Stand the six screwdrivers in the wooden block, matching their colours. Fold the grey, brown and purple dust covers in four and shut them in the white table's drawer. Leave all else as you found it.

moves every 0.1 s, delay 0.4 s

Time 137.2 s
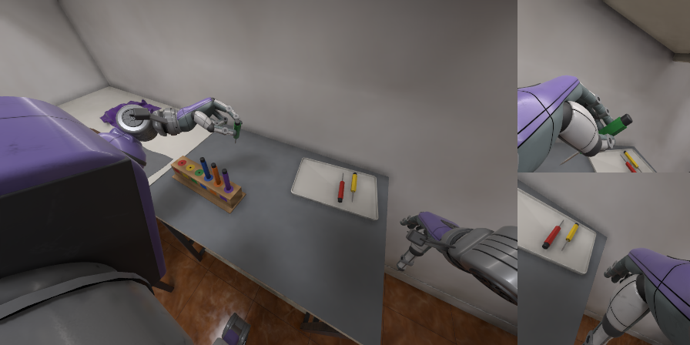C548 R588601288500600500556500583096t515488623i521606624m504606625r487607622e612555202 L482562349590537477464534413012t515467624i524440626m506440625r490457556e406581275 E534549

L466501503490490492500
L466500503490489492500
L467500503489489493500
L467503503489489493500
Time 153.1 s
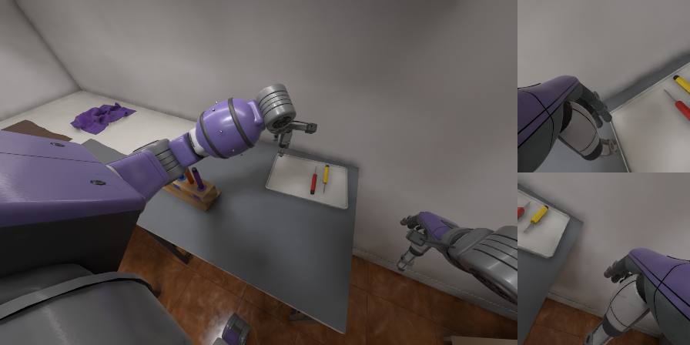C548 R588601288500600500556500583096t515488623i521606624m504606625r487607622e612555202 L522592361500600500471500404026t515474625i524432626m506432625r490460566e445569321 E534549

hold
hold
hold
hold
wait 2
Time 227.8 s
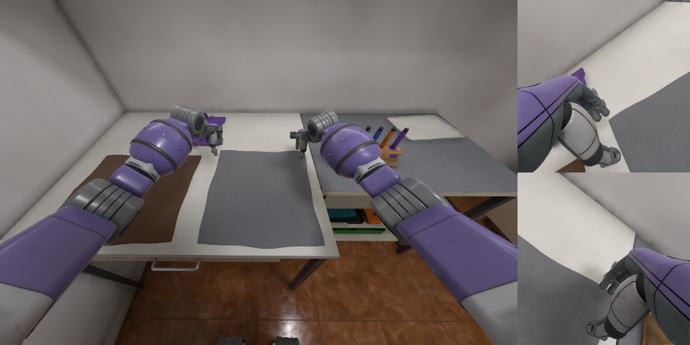C548 R545620387500600500501500600050t515515624i521579626m504579625r488580622e569568292 L463614389502600501497501400049t515485625i524421626m507421626r490460566e436567293 E500549

hold
hold
hold
hold
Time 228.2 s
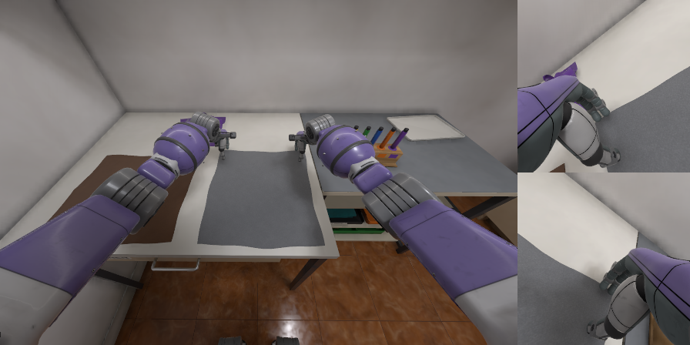C548 R544623389500600500500500600050t515515624i521579626m504579625r488580622e566567293 L465622391500600500500500400049t515485625i524421626m507421626r490460566e444566295 E500549

R500501500 L500501500
R500502500 L500502500
R500503500 L501503500
R500503500 L500503500
R500503500 L500503500
R500503500 L500503500
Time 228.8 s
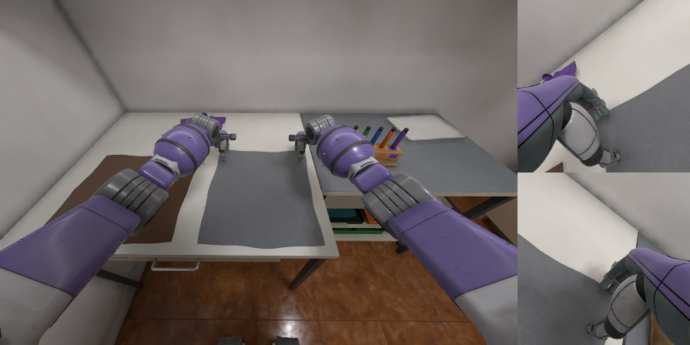C548 R545623389500600500501500600050t515515624i521579626m504579625r488580622e566567293 L465623391500600500500500400049t515485625i524421626m507421626r490460566e444567295 E500549

R500503500 L500503500
R500503500 L500503500
R500503500 L500503500
R500503500 L500502500
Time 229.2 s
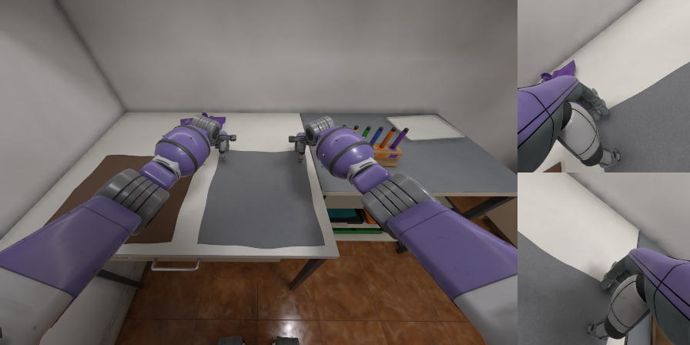C548 R545624389500600500501500600050t515515624i521579626m504579625r488580622e566567293 L465624391500600500500500400049t515485625i524421626m507421626r490460566e444567295 E500549

hold
hold
L500501500
R500501500 L500502500
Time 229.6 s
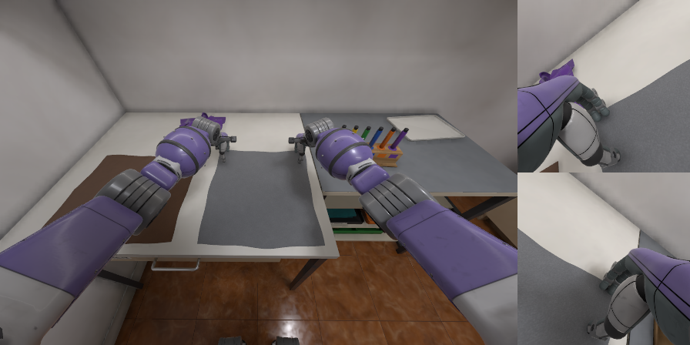C548 R545626389500600500501500600050t515515624i521579626m504579625r488580622e565568293 L465625391500600500500500400049t515485625i524421626m507421626r490460566e445567295 E500549

R500503500m500501500 L500503500
R499504500 L500503500
L500504500
R500504499 Lm499499500
hold
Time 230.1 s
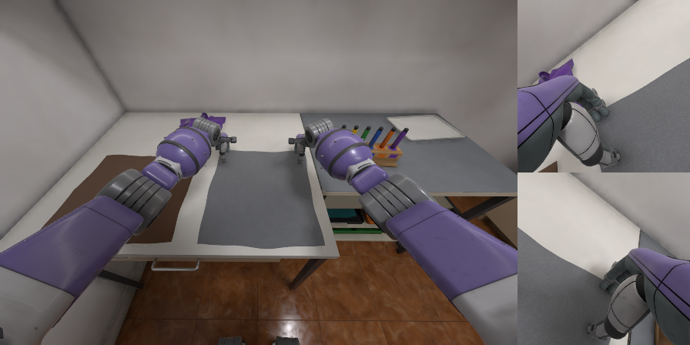C548 R545626389500600500501500600050t515515624i521579626m504579625r488580622e565568293 L465626391500600500500500400049t515485625i524421626m507421625r490460566e445567295 E500549

R500505500 Li500499500
hold
hold
Rt500502500i500498500m500498501r500497500 L499504500t501498500i500502500m500502500
R500504499t501509499i500495499m500498500r500494500 Lt501491499i500504500m500504500r500500499
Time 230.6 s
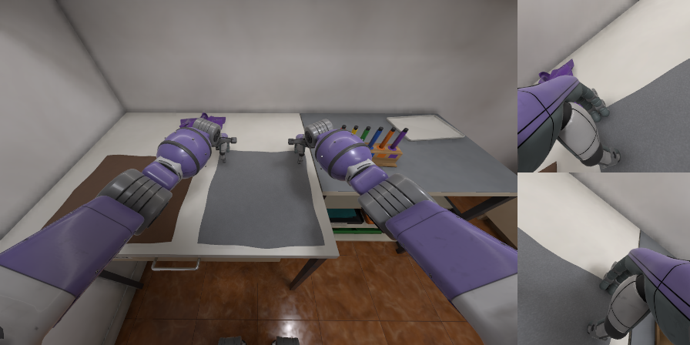C548 R545626390500600501501499600050t515515624i521579626m504579625r488580622e565568294 L465626391500600500500500400049t515486625i523421626m506421625r490460566e445567295 E500549

Rt501520497i500489498m500495499r500494500 Lt502482497i500509499m500508498r500500497
Rt502526495i500486498m500493499r500495500 Lt502476495i499512498m500511497
R501504500t502521495i500488498m500492499r500496500 L500504499i499511498m500509498r500500497
Rt501509498m500494500r500494500 L500504499t499511502i500497501m500497502r500500502
Rt499498501i500497500m500496500r500493500 Lt498520504i501493502r500500503
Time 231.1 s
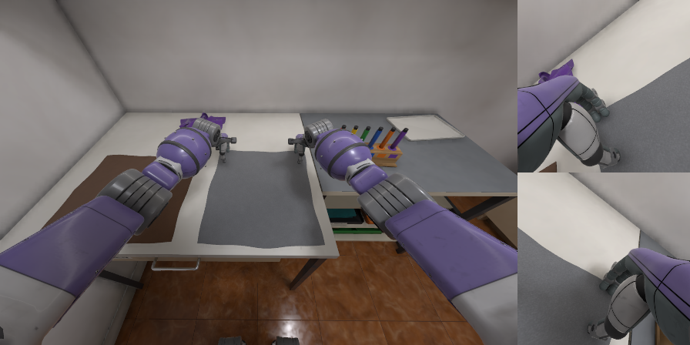C548 R544626390500600501500499600043t515518624i521576625m504578625r488576622e565568294 L465626391500600501500501400043t515481624i523423625m506423625r490460566e445567295 E500549

R500500501500500500500t499495503i500499501m500498501r500493500 L500500500500500500500t498522504i501492502
Rt499497502i500499501m500498501 Lt499513501i501493501m500496501
Rt500500501i500498501m500497501r500496500 Lt499508500i501495500
Rt500503499i500498500m500497500r500497500 L500502500
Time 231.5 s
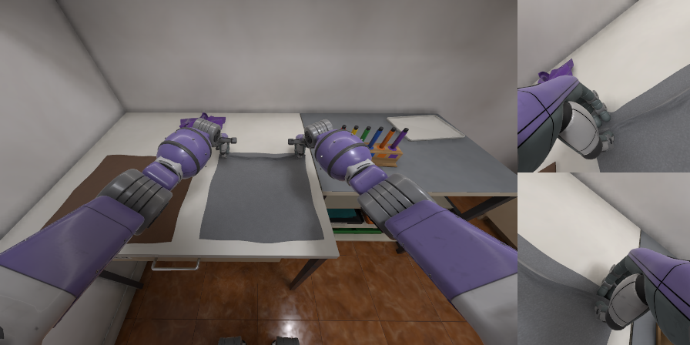C548 R544626390500600501500499600010t517541620i521563623m504568623r488570622e564568294 L465626391500600500500500400025t516470622i523431624m506430624r490460564e445567295 E500549

Rt500503499i500497500m500497500r500496500 Lt500502500i501498500
Rt500501500i500498500 Lt501496500m501499500
Rt500498501i500500501 Lt501494500
Rt499496502m500500501r500498500 Lt501493500i500501500
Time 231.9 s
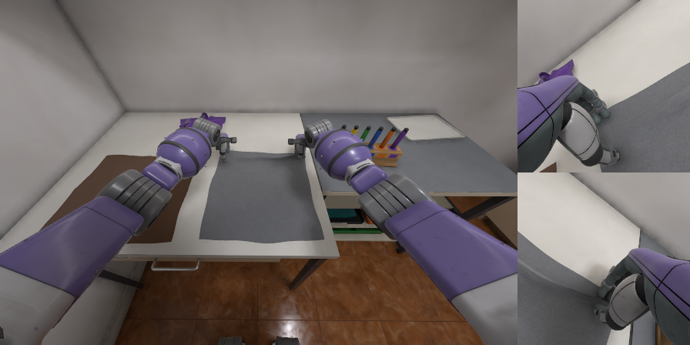C548 R544626390500600501500499600011t516537622i521561624m504565624r488563622e564568293 L465626391500600501500501400047t514487624i524424626m506426625r490460566e445567295 E500549

Rt499496502i500502501 Lt500494500i499501500
Rr500498500
Rm500499500r500498500 Lt500497500i499502501
Rt500499500i500501500
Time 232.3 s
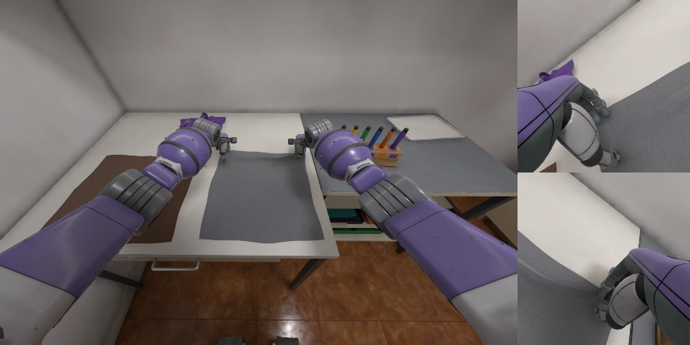C548 R544626390500600501500499600008t516538622i521559624m504563624r488560622e564568294 L465626391500600501500501400045t515484624i525423625m507425625r490460566e445567295 E500549

Rt500498500 Li500502500m499500501
Lt500501500
Rt500498501 Li500502499m500501500
hold
Rm500500501 Lt500501500
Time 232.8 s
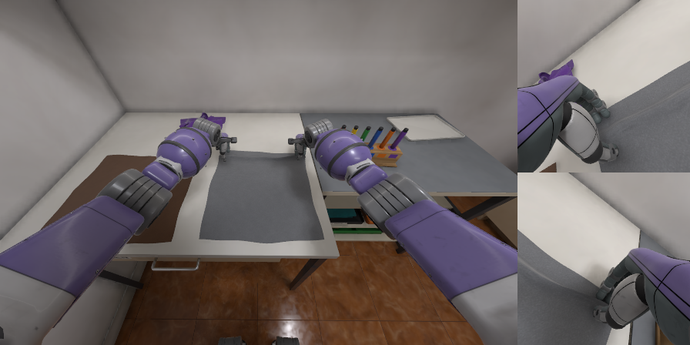C548 R544626390500600501500499600011t515535623i521559624m504562625r488557622e564568294 L466626391500600501500501400039t515479625i524425626m506425626r490460566e445567295 E500549

Li500501500
Rt500499500 Lt500499500i500502500m500501500
R500503499t501512496i500494498m500496498r500499500 Lt500495500i500505500m500505500
Rt503527489i500485495m500492497 L500503500
Rt506538478i499477490m500488495 Lt500495500i500505500m500505500
Rt505533480i499479490 Lt500495500i500505500m500505500
R500503501t505532480i498478489m501491496r500499500 Li500505500m500505500
Ri498477489r500498500 Lt500495500i500505500m500505500
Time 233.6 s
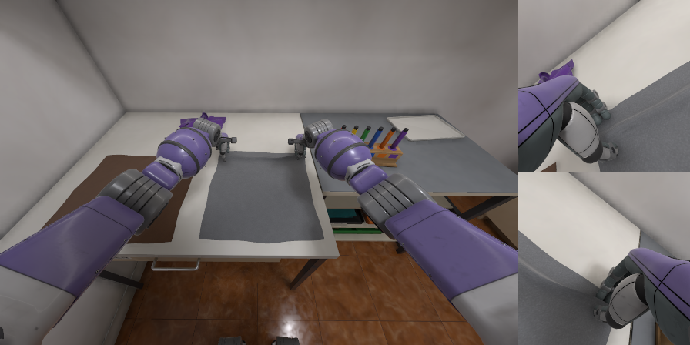C548 R544626390500600501500499600000t516542621i521556624m504558623r488556622e565568293 L466626391500600501500501400032t515477624i524430625m507430625r490460566e445567295 E500549

Ri499476489m501491496 Lt500495500i500505500m500505500
R500504500t505531480m500490496r500498500 L500504500t500495500i500505500m500505500
Ri498475488r500498500 Lt500495500i500505500m500505500
R501504500t506532480m500490496r500498500 Lt500495500i500505500m500505500
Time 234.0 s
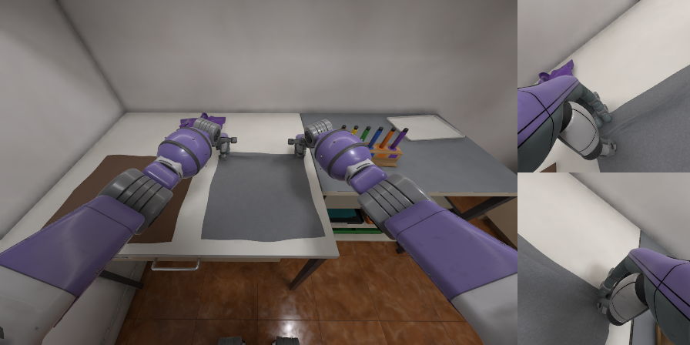C548 R544626390500600501500499600000t516546620i521557624m504556623r488555622e564568294 L466626391500600501500501400022t515472625i524435625m507436625r490460566e446567295 E500549

Ri499474487 Lt500495500i500505500m500505500
Rt506532479m501489495r500499500 Lt500494500i500505500m500505500
Rt506533479r500499500 L499504500t500494500i500506500m500505500
Lt500493499i500506499m500505500
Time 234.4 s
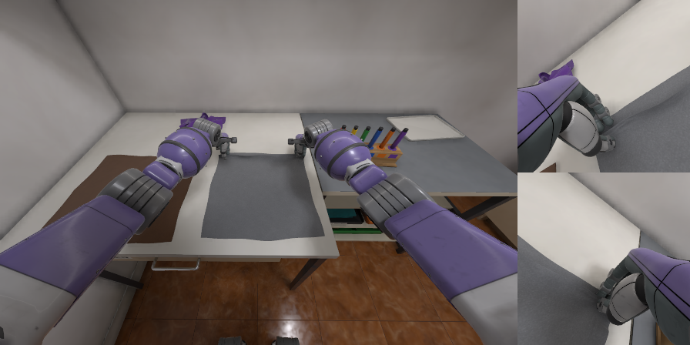C548 R544626390500600501500499600000t516546620i521557625m503555624r488553622e564568294 L466626391500600501500501400011t515467625i524441626m507442625r490460566e446567296 E500549

R501503500r500499500 L499504499t500492499i499507499m500505500
Ri498473487 Lt500495499i499507499m500506500
R501504500r500499500 L499503500i499506499
Rt506533478m502489494 Lt501482494i498507497m499508496r500500499
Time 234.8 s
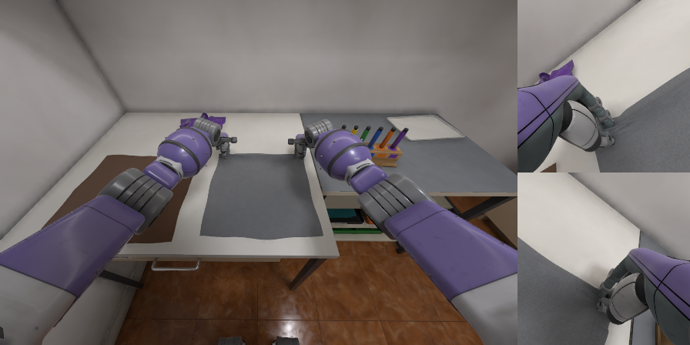C548 R544626390500600501500499600000t515547621i521557625m503554624r488552622e564568294 L466626392500600501500501400003t515464626i525446626m507447626r490460566e446566296 E500549

Rt506534478i497473486 Lt504463483i495514493m497515490r500500497
Rm502488494r500499500 Lt507450470i493521488m496521484
R500504500 L499504500t507450469m496522484r500500497
Li492519490m496522485r500500497
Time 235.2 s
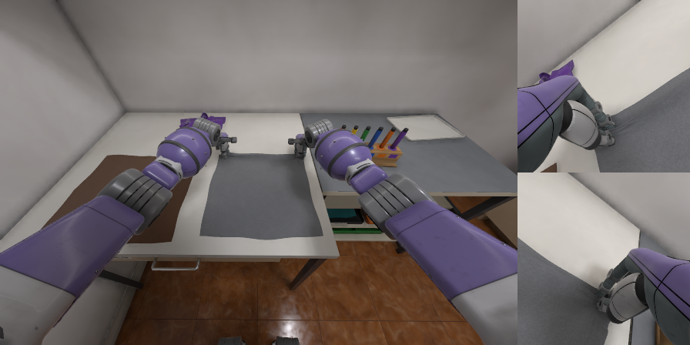C548 R544626390500600501500499600000t516547621i522556625m503554624r488551622e565568294 L466626391500600501500501400000t515464626i524451625m507450626r490460566e445567295 E500549

Li493521489
Lr500500497
Li493522488
Lr500499497
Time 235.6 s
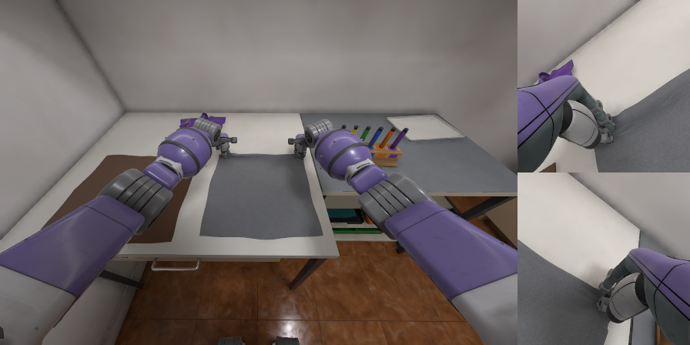C548 R544626390500600501500499600000t516547621i522556625m504554624r488550622e564568294 L466626391500600501500501400000t514461625i524451625m507450625r490460562e445567295 E500549

hold
L499504500r500499498
Lr500499498
hold
Lr500499499
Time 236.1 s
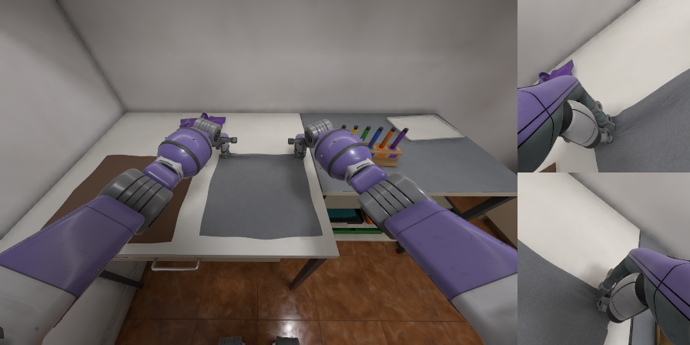C548 R544626390500600501500499600000t516547621i522556625m504554624r488550622e564568294 L466626391500600501500501400000t514461625i524452625m506450625r490459557e446567295 E500549

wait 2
R500498498 L498499498
R500493495 L498493496
R501486492 L499487493
R502483489501500500500 L500483489501500500500
R501483487502500500500 L499483486502500500500
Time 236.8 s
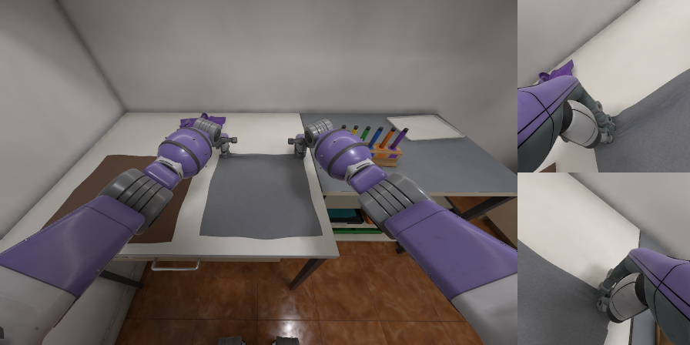C548 R544626389500600501500499600000t516547621i522557625m504554624r488550622e565568293 L466626391500600500500500400000t514461625i524452625m506450625r490457556e445567295 E500549

R500484486 L499484486502500500500
R500486488501500500500 L499487488
R501489490 L500489490501501500500
R501492492501500500500 L500491492
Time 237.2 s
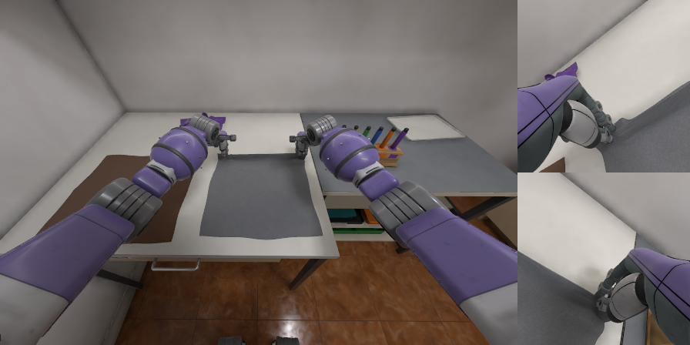C548 R544619385500600502500498600000t516547621i522557625m504554624r488550622e572571289 L466619386500600502500502400000t514461625i524452625m506450625r490457556e438571291 E500549

R501494494 L499494494501500500500
L499498497
hold
R500500500
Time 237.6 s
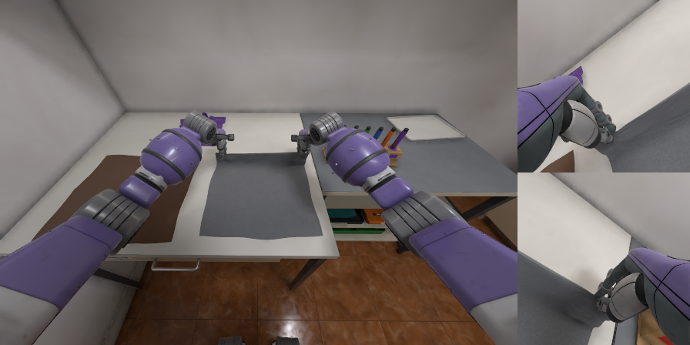C548 R544614380500600504500496600000t516547621i522557625m504554624r488550622e577572286 L466614382500600504499504400000t514461625i524452625m506450625r490457556e433573288 E500549

R500500500 L500500500
hold
hold
hold
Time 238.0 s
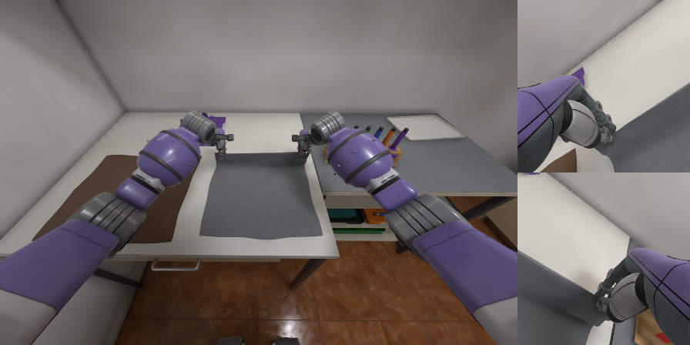C548 R544613379500600504500496600000t516547621i522557625m504554624r488550622e577573286 L465613381500600505499505400000t514461625i524452625m506450625r490457556e432574287 E500549

hold
hold
hold
hold
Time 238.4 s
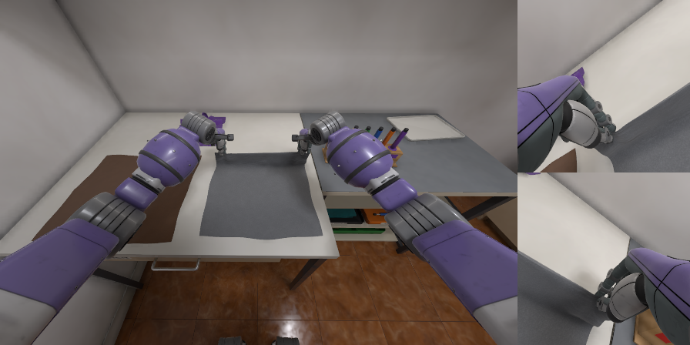C548 R544613380500600504500496600000t516547621i522557625m504554624r488550622e577573286 L465613381500600505499505400000t514461625i524452625m506450625r490457556e432574287 E500549

R500495496501501500500 L500495495
R500490491502501500500 L500490490501500500500
R500485486503500500500 L499486486502500500500
R500482483503500500500 L499483483503501500500
R500482482502500500500 L499481482503501500500
R499481482502500500500 L499481482502500500500
R500482482503500500500 L499481482502500500500
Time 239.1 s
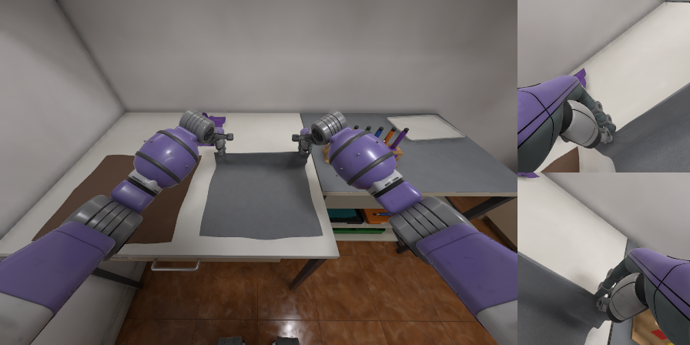C548 R544609376500600507501493600000t516547621i522557625m504554624r488550622e581574283 L465609377500600506500506400000t514461625i524452625m506450625r490457556e429575285 E500549

R500482481503500500500 L499482481503500500500
R499484480503500500500e514498491 L499484480503500500500e486500491
R500484480503500501500 L500485479503500500500
R500487478503500501500 L500487477503500500500
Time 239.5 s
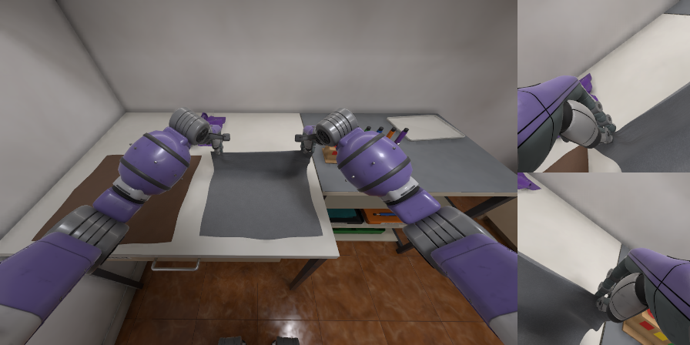C548 R544601368500599512501488599000t516547621i522557625m504554624r488550622e586575279 L465601369500599511499511401000t514461625i524452625m506450625r490457556e423577280 E500549

R499490476503500500500 L499489476503500500500
R499493475503500500500 L499493475503500500500
R499497474504500500500 L499497474503500500500
R499503475504500500500 L500502475503501500500m497522485
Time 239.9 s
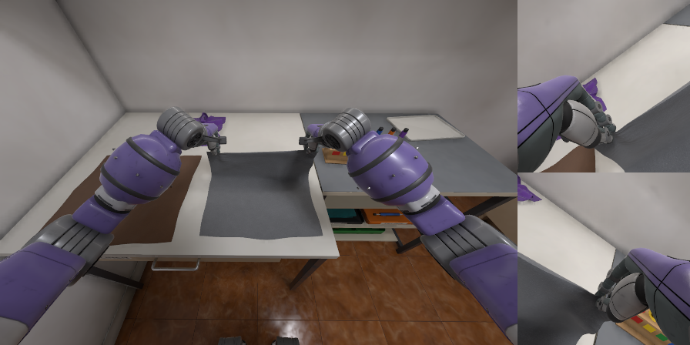C548 R544594359500599517501483599000t516547621i522557625m504554624r488550622e592575274 L465594360500599516499516401000t514461625i524452625m506450625r490457556e418578276 E500549

R499507475503500500500 L500506475504500500500
R499510477503500500500 L500510476504500500500
R499512478503500500500 L499512477503500500500
R498514478503500500500 L499514477503500500500
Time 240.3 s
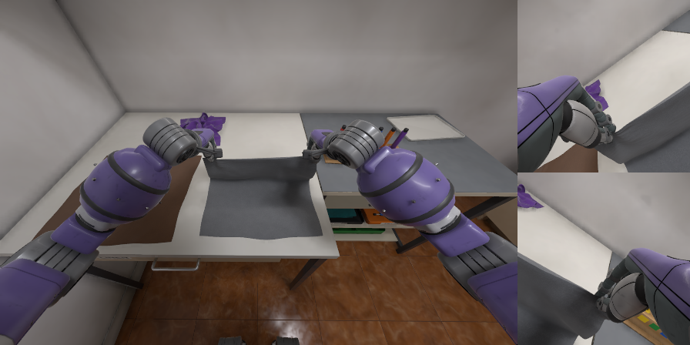C548 R543593348500597523501477597000t516547621i522557625m504554624r488550622e597577266 L465592349500598521499521402000t514461625i524452625m506450625r490457556e413580268 E500549

R499515479503500500500 L500515479503500500500e489503478
R499517480503500500500 L500517479503500500500e490503478
R499517481503500499500e507502480 L500518480503500500500
R499518481503500500500e506502480 L499519481502500500500
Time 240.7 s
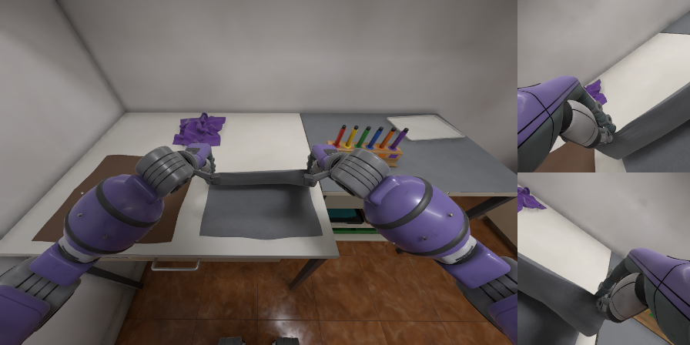C548 R543597339500596527501473596000t516547621i522556625m504554624r488550622e600580257 L465597339500596527499527404000t514461625i524452625m506450625r490457556e408583258 E500549

R499519482503500500500 L500519481502501500500
R500520482502500500500 L500519482503500500500
R500519482502500500500 L499519482503500500500
R499519483503500500500 L500519482503500500500
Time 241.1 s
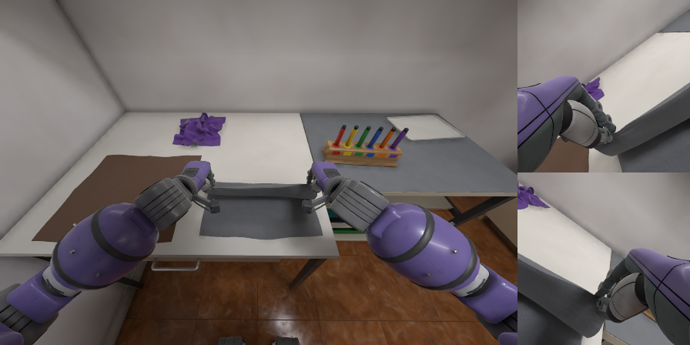C548 R542605330500595532501468595000t516547621i522556625m504554624r488550622e603581248 L464605330500595531499531405000t514461625i524452625m506450625r490457556e405585248 E500549

R499519483503500500500 L500519482502500500500
R499517484502500500500 L499517484502500500500
R500513487502500500500 L499514487502500500500
R500510491 L500511490
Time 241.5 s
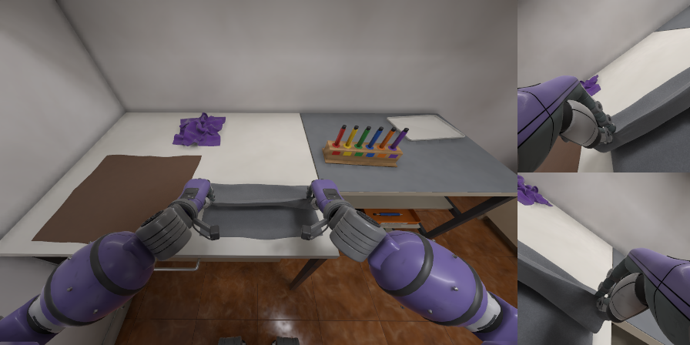C548 R542613322500593536501464593000t516547621i522556625m504554624r488550622e604583238 L464613322500593536499536407000t514461625i524452625m506450625r490457556e403586237 E500549

R500508494501500500500 L500507493501500500500
L500504496
R500502498
R500500499
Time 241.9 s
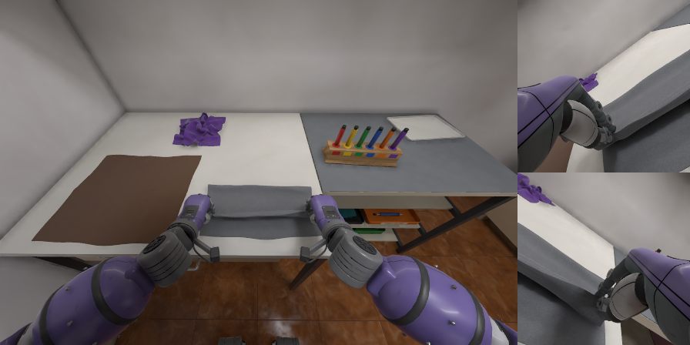C548 R542619317500592538501462592000t516547621i522556625m504554624r488550622e604584232 L464619317501593538499538407000t514461625i524452625m506450625r490457556e403586230 E500549

hold
hold
hold
L500499501
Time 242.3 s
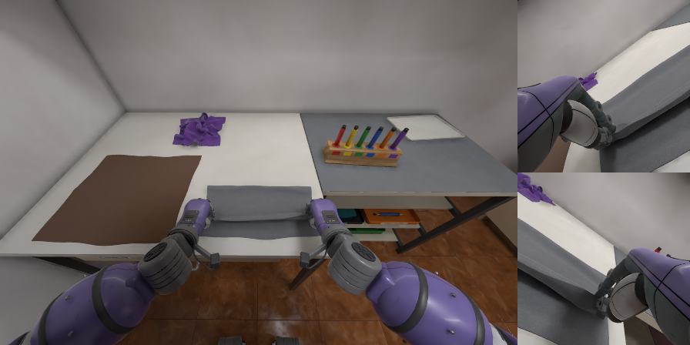C548 R542620315500592539501461592000t516547621i522556625m504554624r488550622e604584230 L464620315501592539499539408000t514461625i524452625m506450625r490457556e403586228 E500549

L499499501
hold
hold
hold
R500496505 L500496505
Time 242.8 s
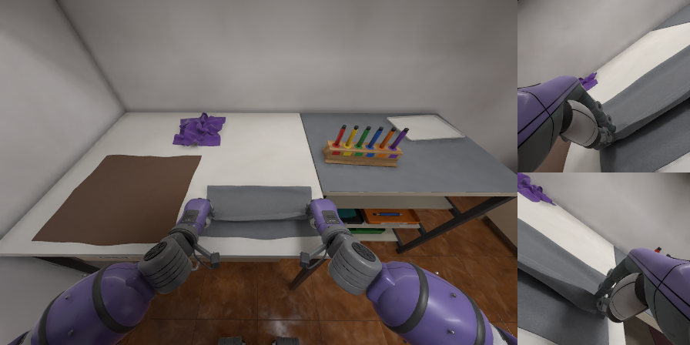C548 R542620316500592539501461592000t516547621i522556625m504554624r488550622e604584230 L464620316501592538499539408000t514461625i524452625m506450625r490457556e403586229 E500549

R500491510e501498512 L501491510
R500487514499500500500 L501487514499500500500
R500484516498500500500 L500485516498500501500
R500483516498500500500 L500484517e501498522
R500483517 L501483517499500500500
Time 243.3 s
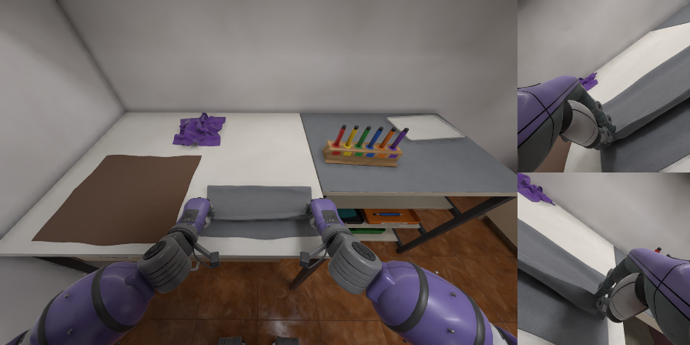C548 R542619317500592539501461592000t516547621i522556625m504554624r488550622e604584233 L464619317501592539499539408000t514461625i524452625m506450625r490457556e403587231 E500549

R500483517498500500500 L501483517
R500484517 L501484518498500500500
R500485519498500500500 L500485519497500500500
R500487520497500500500 L500487520497500500500
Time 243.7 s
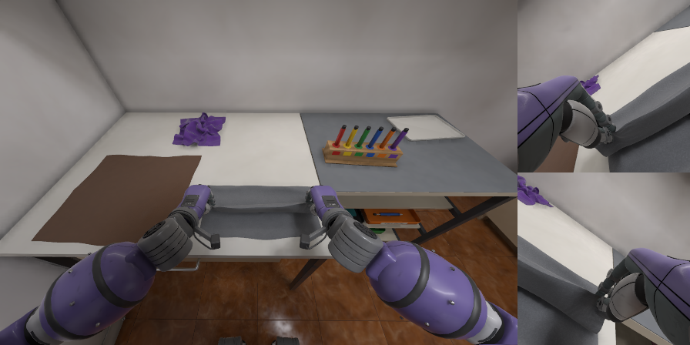C548 R542612324500593537501463593000t516547621i522556625m504554624r488550622e604583240 L464612324500593537499537407000t514461625i524452625m506450625r490457556e404586239 E500549

R500494517497500500500 L500494517498500500500
R500501513498500500500 L500501513498500500500
R500509500 L500509500
R500515489502499500500 L500515489502500500500
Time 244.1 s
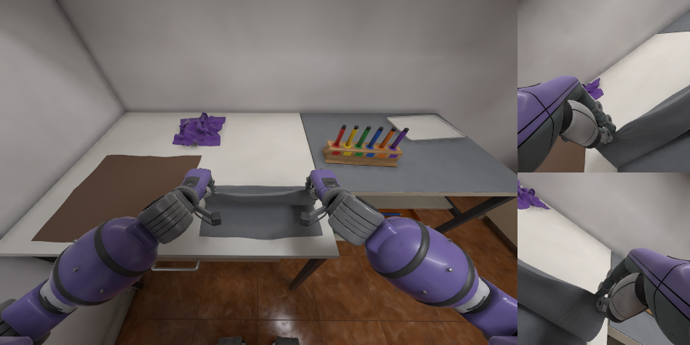C548 R542605332500594534501466594000t516547621i522556625m504554624r488550622e602582249 L464605332500594533499533406000t514461625i524452625m506450625r490457556e406585249 E500549

R500517484503499500500e506501482 L500517484503500500500
R500518483503500500500e505501482 L500518483503500500500
R500518484503501500500 L500518484503500500500
R500518484503500500500 L500518484503500500500e496501481
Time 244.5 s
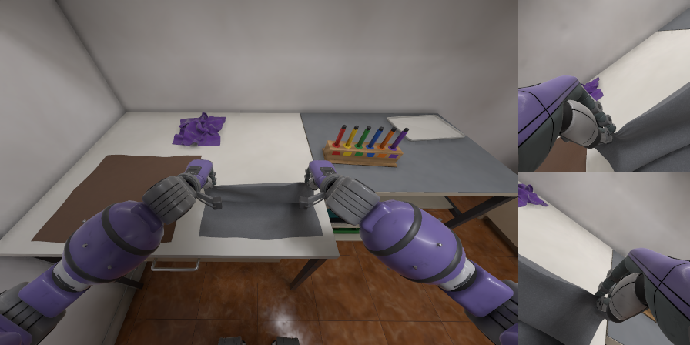C548 R542607334500595531501469595000t516547621i522556625m504554624r488550622e601583248 L465607335500595531499531405000t514461625i524452625m506450625r490457556e407586248 E500549

R500516486503500500500 L500516486503500500500
R500514488502500500500 L500514488502500500500
R500511491502500500500 L499511491502500500500
R500508494 L499508495
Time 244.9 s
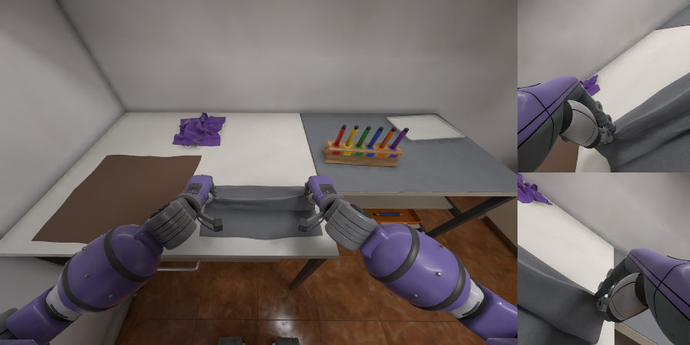C548 R542615328500593536501464593000t516547621i522556625m504554624r488550622e602584240 L464615328500593536499536407000t514461625i524452625m506450625r490457556e405587239 E500549

L500504497
hold
L500500500
hold
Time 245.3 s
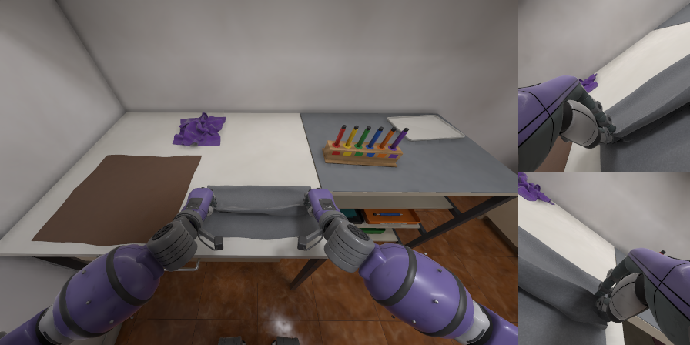C548 R542620323500592539501461592000t516547621i522556625m504554624r488550622e602585235 L464620323500592539499539408000t514461625i524452625m506450625r490457556e405588234 E500549

R500500500
R500497502 L500497503
R501490507499500500500 L500490507499500500500
R501483512498500500500 L500483512498500500500
R501478515497500500500 L500479516497500500500
